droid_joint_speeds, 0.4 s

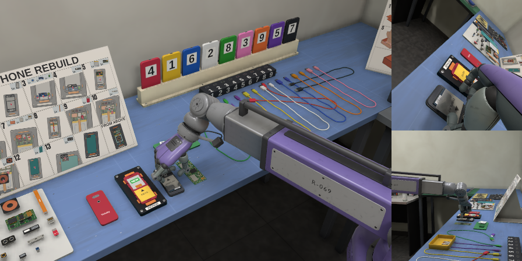R joints 31 85 104 38 -80 -85, 614 -205 22, 2 1 -100, 66 75 2, 22, tips 16 20 106, 17 77 105, 6 36 86, -9 31 78, -18 32 70. Torso joints 592. Base. Camera 363 553 851, 18 -75 -63, -96 -26 3

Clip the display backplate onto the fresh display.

[0.00, -0.06, 0.005, 0.01, 0.04, -0.05, 0.77, 0.000, 0.000, 0.000, 0.000, 0.000, 0.000, 0.000, 0.000, 0.000, 0.000, 0.000, 0.000, 0.000, 0.000, 0.000, 0.000, 0.000, 0.000, 0.000]
